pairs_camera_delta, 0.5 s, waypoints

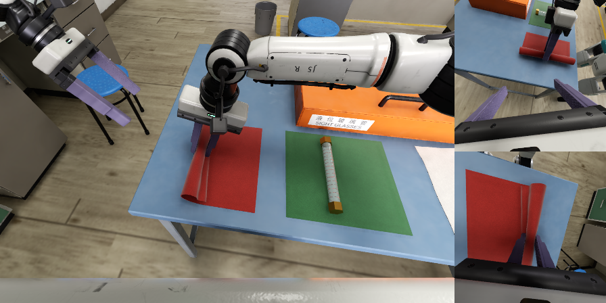R -65 -7 530, -26 52 81, -95 -27 -14, 25. L -235 -117 505, 56 53 63, 15 69 -71, 128. Base. Head 0 55. Camera 462, 0 -57 -82

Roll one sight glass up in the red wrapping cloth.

R: position x=+3 y=-3 z=-5 rotation rx=+2.1 ry=-12.6 rz=+8.9 grip=-4 | L: position x=+0 y=+0 z=+0 | base forward=+0 left=+0 turn_left=+0.0
